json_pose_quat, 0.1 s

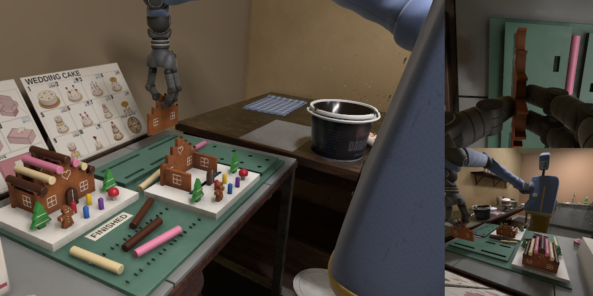R 960 -266 178, -3 -1 -100, -98 -17 4, 4, tips 0 -14 176, 15 13 178, -15 13 177. Camera 13 620 503, 57 -74 -36, -78 -62 4
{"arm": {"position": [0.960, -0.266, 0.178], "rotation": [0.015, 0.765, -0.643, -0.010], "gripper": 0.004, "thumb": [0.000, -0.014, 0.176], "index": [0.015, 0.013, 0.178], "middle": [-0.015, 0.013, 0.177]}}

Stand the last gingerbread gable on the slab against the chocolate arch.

{"arm": {"position": [0.942, -0.258, 0.224], "rotation": [0.017, 0.765, -0.643, -0.011], "gripper": 0.000, "thumb": [0.000, -0.002, 0.170], "index": [0.015, 0.004, 0.174], "middle": [-0.015, 0.004, 0.174]}}
